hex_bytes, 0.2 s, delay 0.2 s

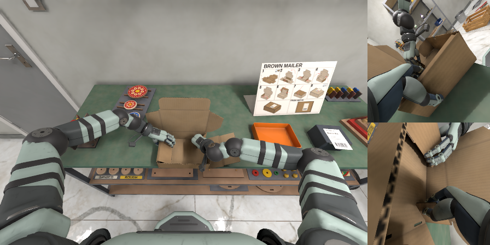R 79 647 361, 21 91 34, -71 -10 70, 0, tips 9 36 103, 17 44 105, 4 46 105, -11 48 102. L -95 641 354, 21 98 -4, -97 21 12, 57, tips 14 -10 105, 18 -78 106, 3 -82 105, -11 -84 103. Base. Head 0 52. Camera 1472, 0 79 61, 100 0 0

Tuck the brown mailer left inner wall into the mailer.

800800800800800800FFF8008008008008008008008008008008008008008048057D080382E9058107CC7FA7FF8287FF800827800800800800800800800800800
